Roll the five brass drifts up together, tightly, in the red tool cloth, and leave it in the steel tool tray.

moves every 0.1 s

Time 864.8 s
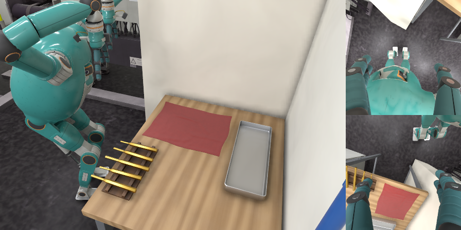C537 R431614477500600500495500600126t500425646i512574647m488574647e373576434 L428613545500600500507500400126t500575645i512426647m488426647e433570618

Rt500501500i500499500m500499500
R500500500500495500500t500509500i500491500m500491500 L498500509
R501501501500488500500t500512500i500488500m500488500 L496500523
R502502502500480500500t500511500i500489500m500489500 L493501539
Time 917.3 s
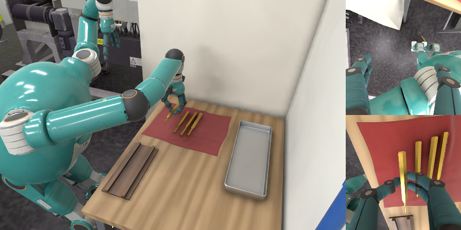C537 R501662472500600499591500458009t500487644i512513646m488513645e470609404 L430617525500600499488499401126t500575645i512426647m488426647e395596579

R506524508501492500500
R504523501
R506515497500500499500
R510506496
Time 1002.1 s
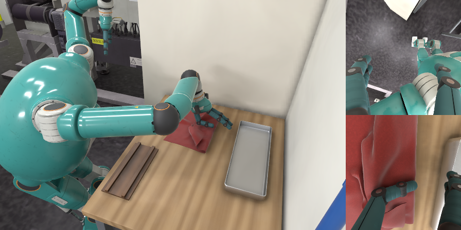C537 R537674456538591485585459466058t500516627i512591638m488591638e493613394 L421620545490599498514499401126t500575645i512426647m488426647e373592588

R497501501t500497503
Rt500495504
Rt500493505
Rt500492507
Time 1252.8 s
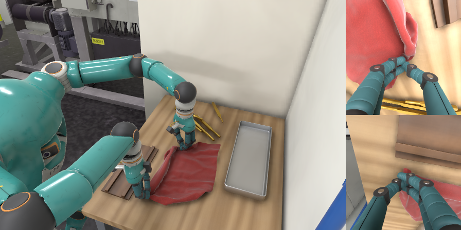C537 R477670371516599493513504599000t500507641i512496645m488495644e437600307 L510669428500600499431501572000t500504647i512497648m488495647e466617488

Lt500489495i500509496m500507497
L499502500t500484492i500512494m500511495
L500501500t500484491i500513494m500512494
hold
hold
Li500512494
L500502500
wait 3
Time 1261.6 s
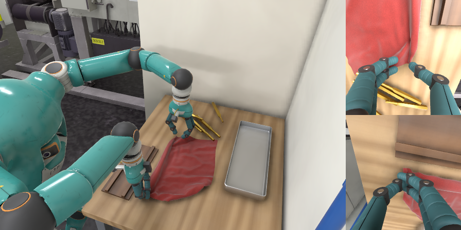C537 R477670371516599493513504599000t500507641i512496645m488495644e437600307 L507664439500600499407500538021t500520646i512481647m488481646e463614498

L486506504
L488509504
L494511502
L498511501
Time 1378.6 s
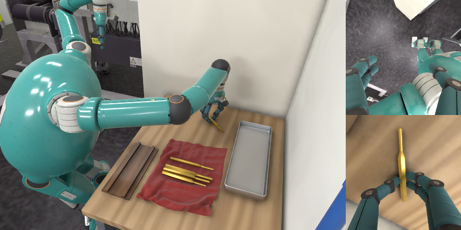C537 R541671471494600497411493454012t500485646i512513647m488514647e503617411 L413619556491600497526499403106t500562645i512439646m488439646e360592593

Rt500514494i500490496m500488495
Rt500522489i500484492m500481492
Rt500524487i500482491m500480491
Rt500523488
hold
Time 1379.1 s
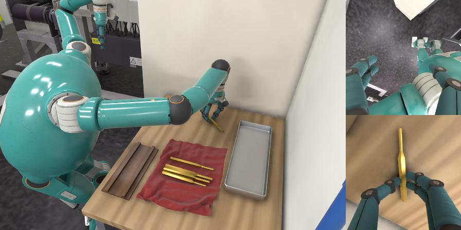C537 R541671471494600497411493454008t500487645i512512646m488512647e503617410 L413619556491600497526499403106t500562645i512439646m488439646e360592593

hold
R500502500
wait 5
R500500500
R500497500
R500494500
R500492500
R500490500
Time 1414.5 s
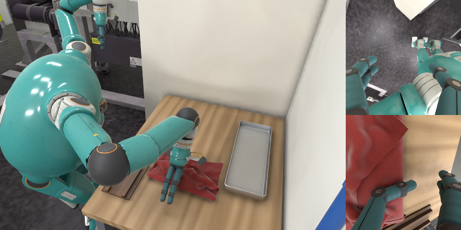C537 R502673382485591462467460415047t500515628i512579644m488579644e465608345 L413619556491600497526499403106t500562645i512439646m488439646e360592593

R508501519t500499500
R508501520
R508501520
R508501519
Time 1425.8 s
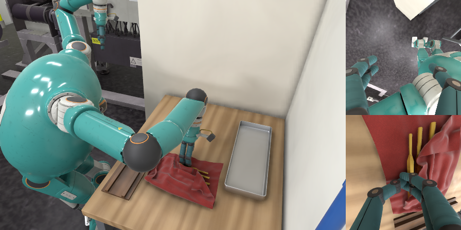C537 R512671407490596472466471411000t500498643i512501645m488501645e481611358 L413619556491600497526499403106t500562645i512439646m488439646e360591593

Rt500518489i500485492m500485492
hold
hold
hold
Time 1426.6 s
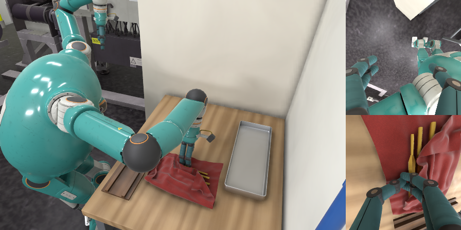C537 R512672407490596472465471411000t500497643i512502645m488502645e480611358 L413619556491600497526499403106t500562645i512439646m488439646e360591593

R499499497502500500500
R499500497504500499500t500464503i500530500m500533500
R499503498505500498500t500463500i500521498m500523497
R499504498506500498500t500463499m500515498
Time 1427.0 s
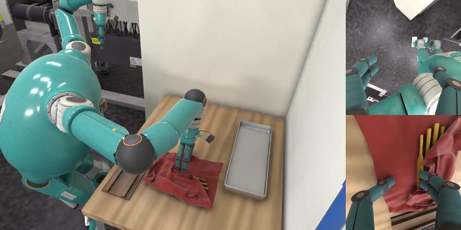C537 R511670405491597477465475410054t500471644i512542647m488544647e477609354 L412619556491600497526499403106t500562645i512439646m488439646e360591593

R499505498506500498500t500464498i500504499m500503499
R499506498505499498500t500469498i500499500m500496501
R499506498504499499500t500475498i500497500
R499505498503500500500t500489501i500498501m500497501
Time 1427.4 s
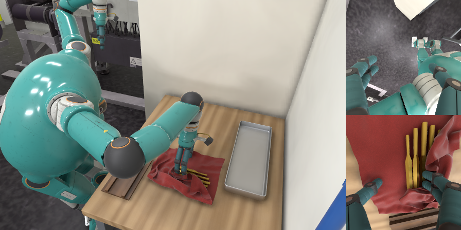C537 R511670403495599485464484408082t500448643i512547646m488547646e471608350 L412619556491600497526499403106t500562645i512439646m488439646e360591593

R500505499502500500500t500511503i500493501m500493501
R500505498502500500500t500525502i500488500m500488500
R499505497501500500500t500528499i500485499m500485499
R499505496501500499500t500517499i500490499m500490499
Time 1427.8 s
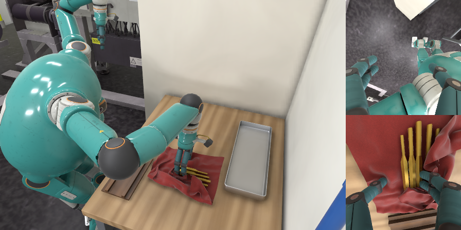C537 R510670402495599488464487408060t500462645i512539646m488540646e469607348 L413619556491600497526499403106t500562645i512439646m488439646e360591593

R499505497502500499500t500508499i500491500m500491500
R499504498t500501501
R499504498502500500500t500501501i500494501m500494501
R499504497503500500500t500502500i500495500m500494500
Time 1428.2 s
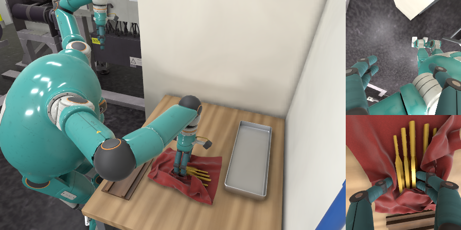C537 R510670401496599490464489407047t500469645i512533646m488534646e467606347 L413619556491600497526499403106t500562645i512439646m488439646e360591593

R499503497t500501500i500496500m500496500
R498502497501500499500m500497500
R498502497
R499502496501500500500t500500501m500499501
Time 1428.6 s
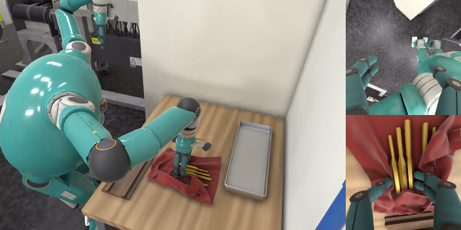C537 R509671400497600492464492407044t500469645i512529646m488530646e464605346 L413619556491600497526499403106t500562645i512439646m488439646e360591593

R499502496
R498502496i500500501
R498502495500500500500t500501500
R498502495
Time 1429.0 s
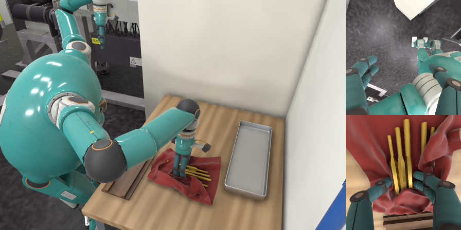C537 R509670399498600494464493407045t500467646i512528646m488529647e462604345 L413619556491600497526499403106t500562645i512439646m488439646e360591593

R499502495500500500500
R499502496
hold
R499502498
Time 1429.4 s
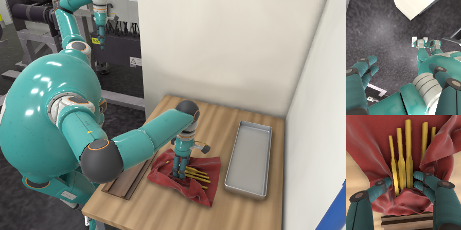C537 R508671398498600494464494407045t500467645i512528647m488529647e461604344 L413619556491600497526499403106t500562645i512439646m488439646e360591593

hold
hold
hold
hold
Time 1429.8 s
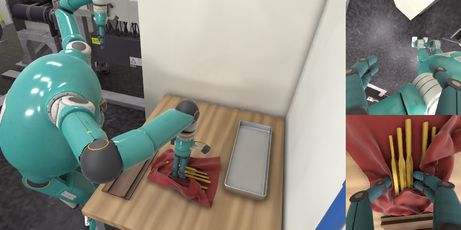C537 R508671397498600494464494407045t500467645i512528647m488529647e461604344 L413619556491600497526499403106t500562645i512439646m488439646e360591593

hold
hold
hold
hold
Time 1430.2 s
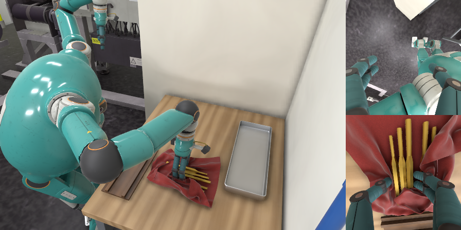C537 R508671397498600494464494407045t500467645i512529647m488529647e461604344 L413619556491600497526499403106t500562645i512439646m488439646e360591593

hold
hold
hold
R500492499
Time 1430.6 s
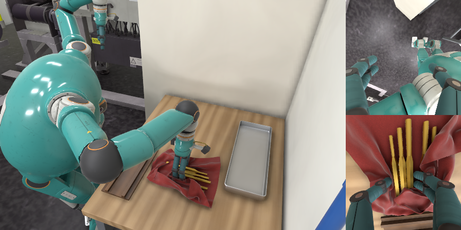C537 R508671397498600494464494407045t500467645i512529647m488529647e461604344 L413619556491600497526499403106t500562645i512439646m488439646e360591593

R500482501500500500500
R502476506501500500500
R505477512501500500500t500497500i500504500m500504500
R510483521502500499500t500489500i500513500m500512500
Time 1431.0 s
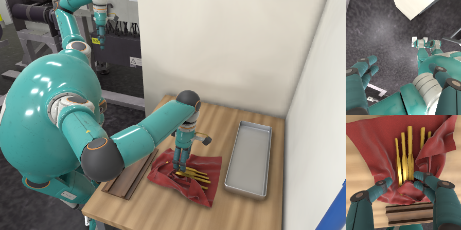C537 R509661400498600495464495407044t500468645i512529647m488530647e462603345 L413619556491600497526499403106t500562645i512439646m488439646e360591593

R513489528503500499500t500487500i500515500m500514500
R513492527503500499500e520503513
R510493521503500499500e515499512
R505496512
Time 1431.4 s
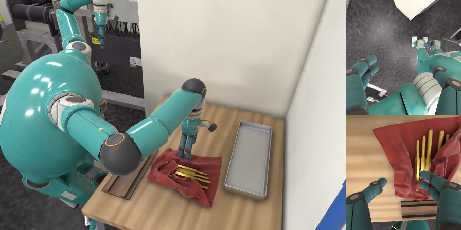C537 R515657411500600500464500407070t500456645i512543647m488543647e471604350 L413619556491600497526499403106t500562645i512439646m488439646e360592593

hold
Rm500501500
hold
R501501501
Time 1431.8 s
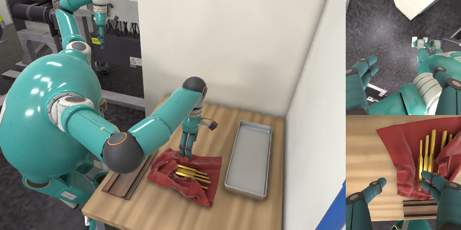C537 R515657412500600500464500407071t500455645i512544647m488544647e471604351 L413619556491600497526499403106t500562645i512439646m488439646e360592593

R503506508501500499500
R504511516502500499500
R505514520503500499500
R506515519504500499500
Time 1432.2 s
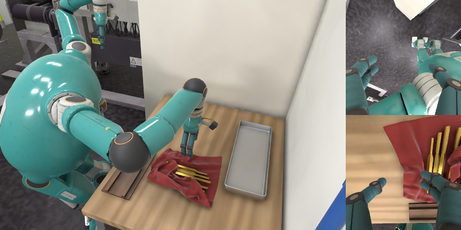C537 R517661418501600503464503407071t500455645i512544647m488544647e475606353 L413619556491600497526499403106t500562645i512439646m488439646e360592593

R505515517503500499500
R504515513502500499500
R502514507
R501512502
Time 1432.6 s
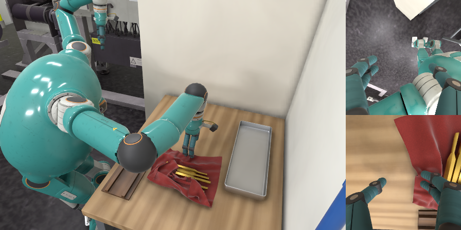C537 R518668424502600506464506407071t500455645i512544647m488544647e478609356 L413619556491600497526499403106t500562645i512439646m488439646e360592593

R500509503
R501506505
R503504508
R505501510
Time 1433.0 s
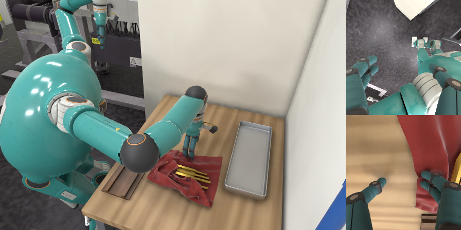C537 R519670425502600506464507407072t500455645i512544647m488544647e480611357 L413619556491600497526499403106t500562645i512439646m488439646e360592593

R505501511
R505500511i500499500
R504495509
R502489506
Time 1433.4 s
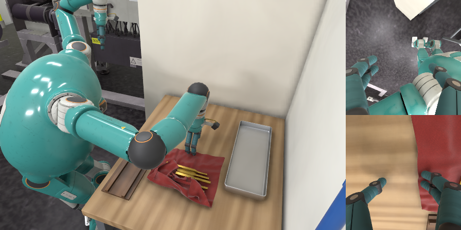C537 R521670430502600506464506407072t500455645i512544647m488544647e483612361 L413619556491600497526499403106t500562645i512439646m488439646e360592593

R498482497
R495480486
R490484472499500500500
R486490461
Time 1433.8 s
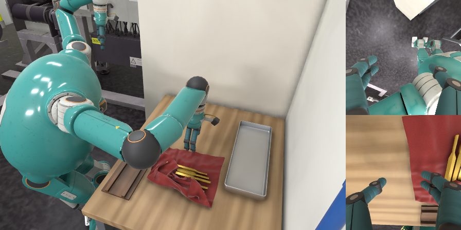C537 R519662424502600506464506407072t500455645i512544647m488544647e479608357 L413619556491600497526499403106t500562645i512439646m488439646e360592593

R484493457498500501500
R484493457
R483493457498500501500
R484494457498500501500
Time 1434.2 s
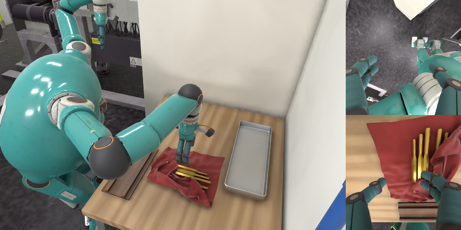C537 R513659407502600504464504407072t500455645i512544647m488544647e463603345 L413619556491600497526499403106t500562645i512439646m488439646e360592593

R484494457498500501500
R485494459
R488495467499500501500
R491497477499500501500
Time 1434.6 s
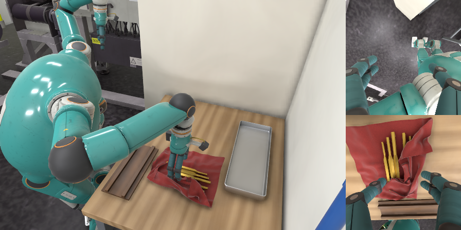C537 R505656388501600501464501407072t500455645i512544647m488544647e446598340 L413619556491600497526499403106t500562645i512439646m488439646e360592593

R496498488
hold
R500500500
hold
Rt500504500i500496500m500496500
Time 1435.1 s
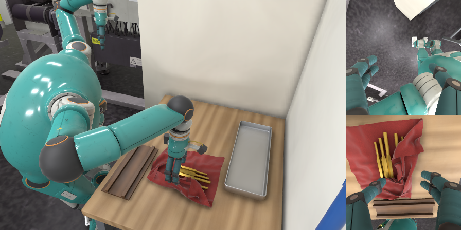C537 R504656384500600501464501407072t500455645i512544647m488544647e444597339 L413619556491600497526499403106t500562645i512439646m488439646e360592593

R501502500t500512500i500488500m500488500
R502504501t500512500i500488500m500488500
R502505501t500512500i500488500m500488500
R501504501t500512500i500488500m500488500
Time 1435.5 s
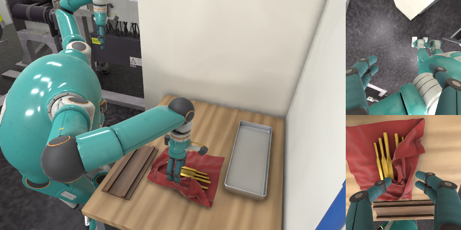C537 R505657385500600501464501407049t500467645i512533647m488533647e444597339 L413619556491600497526499403106t500562645i512439646m488439646e360592593

R501504501t500505500i500496500m500496500
R502505501t500507499i500494499m500494499
R502505501t500503500i500497500m500497500
R501504501t500504500i500495500m500495500
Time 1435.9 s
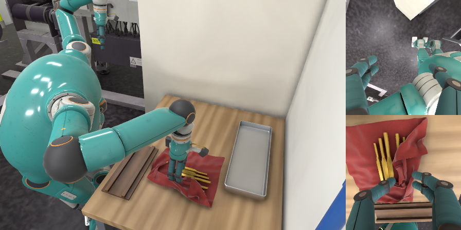C537 R505659385500600501464501407032t500476645i512525646m488525646e445597339 L413619556491600497526499403106t500562645i512439646m488439646e360592593

R501504501t500501500i500499500m500499500
R501505501t500510497i500492498m500492498
R502506501499500500500t500501500i500498500m500498500
R501506501t500505499i500496499m500496499
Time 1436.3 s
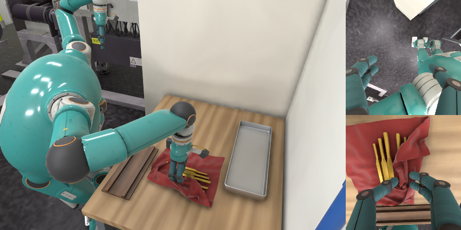C537 R506662386500600500464500407023t500481644i512520646m488520646e446598340 L413619556491600497526499403106t500562645i512439646m488439646e360592593

R501507501t500496502i500501501m500501501
R500508500t500497501
R500508500
R500508500
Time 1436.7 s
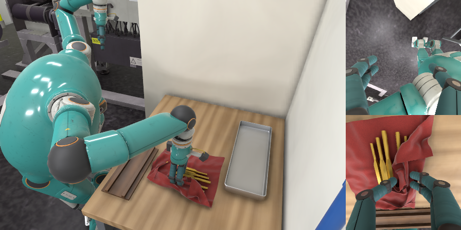C537 R506665386500600500464500407026t500478645i512521646m488521646e447598340 L413619556491600497526499403106t500562645i512439646m488439646e360592593

R500508500
R500506500
R500504500
hold
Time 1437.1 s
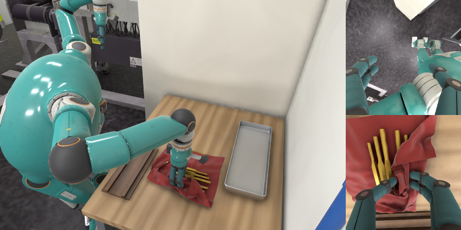C537 R506668386500600500464500407027t500478645i512521646m488521647e447598340 L413619556491600497526499403106t500562645i512439646m488439646e360592593

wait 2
Rt500505500i500495500m500495500
hold
Ri500495500m500495500
Rt500505500i500495500m500495500
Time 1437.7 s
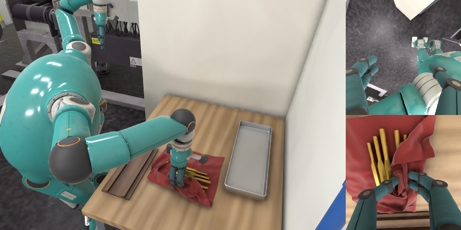C537 R506668386500600500464500407018t500482645i512517647m488517647e447598340 L413619556491600497526499403106t500562645i512439646m488439646e360592593

Rt500505500i500495500m500495500
Ri500495500m500495500
R501502501t500505500i500495500m500495500
Rt500505500i500495500m500495500
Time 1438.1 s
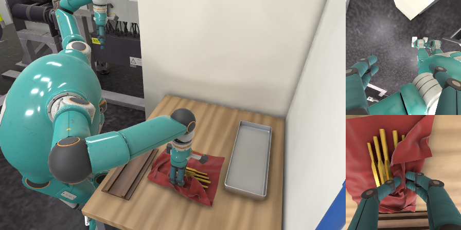C537 R506667386500600500464500407008t500487645i512512647m488512646e448598340 L413619556491600497526499403106t500562645i512439646m488439646e360592593

R500502500i500495500m500496500
Rt500505500i500495500m500496500
R500502500t500505500i500495500m500496501
Rt500505500i500495500
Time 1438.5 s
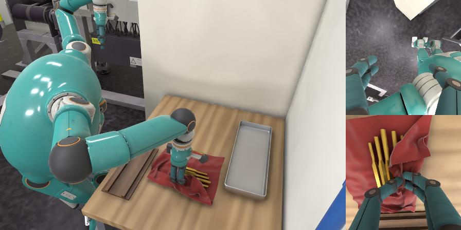C537 R506667386500600500464500407000t500491646i512507646m488508646e448598340 L413619556491600497526499403106t500562645i512439646m488439646e360592593

R500502499t500506499i500495500m500495500
R500502499t500502499i500494500m500494500
Rm500493499
Rt500509496i500494497m500494497
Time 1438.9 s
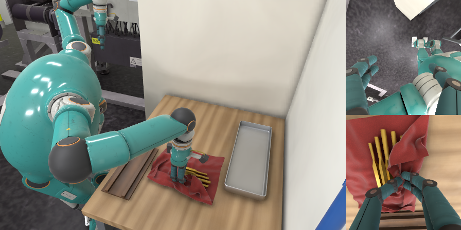C537 R506667386500600500464500407000t500490647i512504648m488505648e448598340 L413619556491600497526499403106t500562645i512439646m488439646e360592593

Rt500520491i500488493m500489494
R500502499t500528485i500482489m500483490
Rt500528484i500480489m500480489
R500501500
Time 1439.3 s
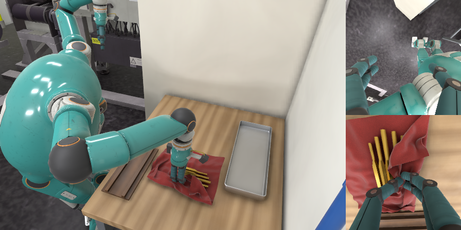C537 R506667386500600500464500407000t500492646i512503647m488505647e447598340 L413619556491600497526499403106t500562645i512439646m488439646e360592593

hold
R500502501
hold
hold
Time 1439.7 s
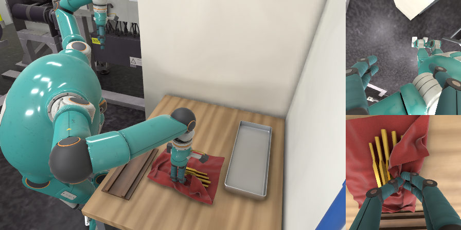C537 R506667386500600500464500407000t500492646i512503647m488505647e448598340 L413619556491600497526499403106t500562645i512439646m488439646e360592593

R500502500
hold
R500502501
hold
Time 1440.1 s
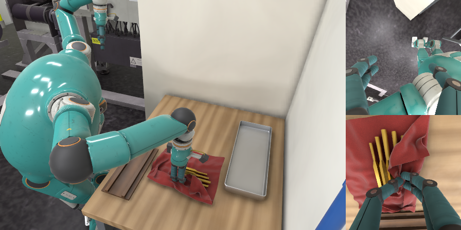C537 R506667387500600500464500407000t500492646i512503647m488505647e448599340 L413619556491600497526499403106t500562645i512439646m488439646e360592593

R500502500
hold
hold
hold
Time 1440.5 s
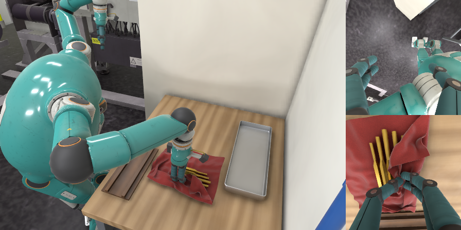C537 R506667387500600500464500407000t500492646i512503647m488505647e448599340 L413619556491600497526499403106t500562645i512439646m488439646e360592593

R501496502
R502490504
R504489508i500481489
R505493512499500501500
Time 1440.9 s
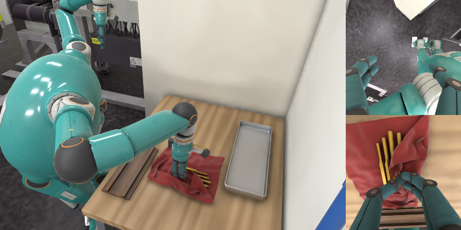C537 R507664389500600500464500407000t500492646i512503647m488505647e450599340 L413619556491600497526499403106t500562645i512439646m488439646e360592593

R506497514497500501500
R506500515497500501500
R506501516497500501500
R506501516497500501500
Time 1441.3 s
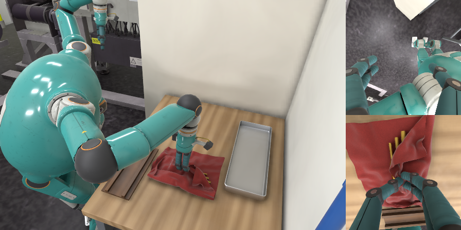C537 R510663396498600495464495407000t500492646i512503647m488505647e459603343 L413619556491600497526499403106t500562645i512439646m488439646e360592593

R507501516497500501500
R507501515497500501500
R506501514498500501500
R505501513498500501500
